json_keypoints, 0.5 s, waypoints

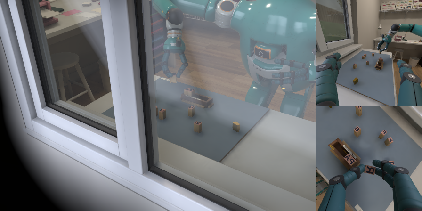R 504 -247 878, 43 26 -86, 73 -66 17, 18, tips 0 -17 145, 12 15 146, -12 19 147. L 481 167 988, 33 -94 -7, -95 -32 -2, 126, tips 0 75 145, 12 -74 147, -12 -74 147. Camera 1596 551 1521, -67 -55 -50, -61 79 -5
{"right": {"points": [452.6, -278.5, 982.0, 490.7, -234.7, 875.3, 518.3, -259.5, 881.5], "thumb": [0.0, -17.5, 145.4], "index": [11.5, 15.4, 145.6], "middle": [-11.5, 19.0, 146.7]}, "left": {"points": [441.8, 280.6, 996.9, 411.8, 143.7, 987.0, 549.9, 191.2, 989.9], "thumb": [0.0, 75.2, 145.4], "index": [11.5, -74.1, 146.5], "middle": [-11.5, -74.1, 146.5]}}

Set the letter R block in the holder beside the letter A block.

{"right": {"points": [463.6, -233.1, 980.8, 478.8, -175.8, 876.0, 498.8, -178.7, 879.3], "thumb": [0.0, -11.5, 143.3], "index": [11.5, 12.9, 144.7], "middle": [-11.5, 12.0, 144.7]}, "left": {"points": [441.7, 280.7, 997.5, 411.7, 143.8, 987.6, 549.8, 191.3, 990.6]}}
